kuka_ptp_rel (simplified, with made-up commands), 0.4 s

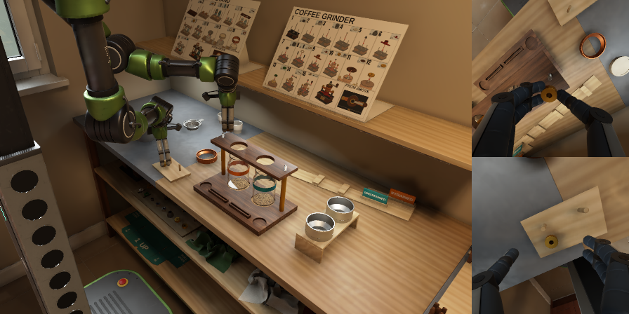R joints -37 -3 81 26 -46 137, 385 54 880, 0 0 -100, -39 -92 0, 100, tips 0 -59 146, 12 58 146, -12 58 146. L joints -49 37 53 -40 -94 -85, 524 -179 1046, 0 0 -100, 68 73 0, 17, tips 0 17 145, 12 -16 147, -12 -17 146. Torso joints 844. Base. Camera -247 -1043 1623, 58 62 -52, 73 -68 0

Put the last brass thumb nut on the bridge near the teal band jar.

R: PTP_REL {A1 0.39, A2 1.08, A3 -5.66, A4 3.29, A5 4.41, A6 -4.23}
R: GRIP(66.5)
R: SET_thumb({thumb_x 0.0, thumb_y 15.6, thumb_z 0.0})
R: SET_index({index_x 0.0, index_y -17.7, index_z 0.0})
R: SET_middle({middle_x 0.0, middle_y -16.8, middle_z 0.0})
L: GRIP(1.7)
